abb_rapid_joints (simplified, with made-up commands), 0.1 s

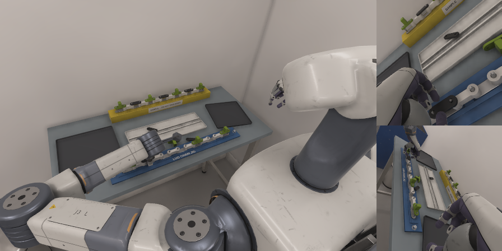R joints 57 101 -57 105 142 -62 -67, 419 -410 201, 13 22 -97, 48 84 26, 15, tips 15 26 124, 15 67 125, 6 44 74, -10 40 66, -21 39 59. L joints 74 50 -90 124 38 -76 80, 500 156 37, -1 0 -100, -100 1 1, 8, tips 17 -30 107, 18 -64 108, 6 -43 74, -10 -40 66, -21 -39 59. Torso joints 681. Base. Camera -21 321 712, 62 -41 -67, -49 -87 8
T_ROB_R: MoveAbsJ [57.0,100.9,-57.0,105.1,142.3,-61.7,-66.8], v10, fine, tool0;
T_ROB_R: g_MoveTo 14.6;
T_ROB_R: Set_thumb [15.2,25.9,124.1];
T_ROB_R: Set_index [15.3,67.4,125.4];
T_ROB_R: Set_middle [6.5,43.7,74.4];
T_ROB_R: Set_ring [-9.8,40.4,66.2];
T_ROB_R: Set_little [-21.5,39.4,59.2];
T_ROB_L: MoveAbsJ [73.5,50.3,-90.5,123.9,37.9,-76.3,80.0], v10, fine, tool0;
T_ROB_L: g_MoveTo 8.0;
T_ROB_L: Set_thumb [17.3,-30.4,106.7];
T_ROB_L: Set_index [17.6,-63.7,107.7];
T_ROB_L: Set_middle [6.4,-43.2,74.3];
T_ROB_L: Set_ring [-9.7,-40.1,65.7];
T_ROB_L: Set_little [-21.0,-38.7,59.2];
Set_torso [681.5];
Set_base [0.0,0.0,0.0];

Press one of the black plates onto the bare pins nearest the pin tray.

T_ROB_R: g_MoveTo 14.3;
T_ROB_R: Set_thumb [15.1,25.4,124.1];
T_ROB_R: Set_index [15.2,67.0,125.4];
T_ROB_R: Set_middle [6.4,43.8,74.5];
T_ROB_R: Set_ring [-9.9,40.5,65.8];
T_ROB_R: Set_little [-21.3,39.4,58.9];
T_ROB_L: g_MoveTo 3.8;
T_ROB_L: Set_thumb [17.3,-33.4,106.6];
T_ROB_L: Set_index [17.6,-59.2,107.6];
T_ROB_L: Set_middle [6.3,-43.3,74.5];
T_ROB_L: Set_ring [-9.8,-40.0,65.8];
T_ROB_L: Set_little [-20.8,-38.7,59.3];
Set_base [0.0,0.1,0.0];
